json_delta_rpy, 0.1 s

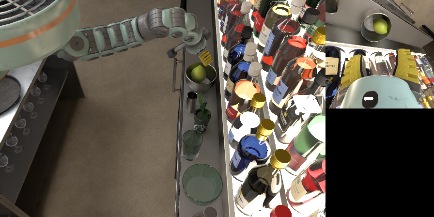R 666 -250 1469, 51 10 -86, 12 98 19, 64. Camera 66 -739 2117, 40 46 -79, 76 -65 1

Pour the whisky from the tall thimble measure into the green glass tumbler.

{"arm": {"position": {"x": -6.1, "y": -1.9, "z": -7.3}, "rotation": {"roll": -0.7, "pitch": -1.3, "yaw": -1.0}, "grip": 0.72}}
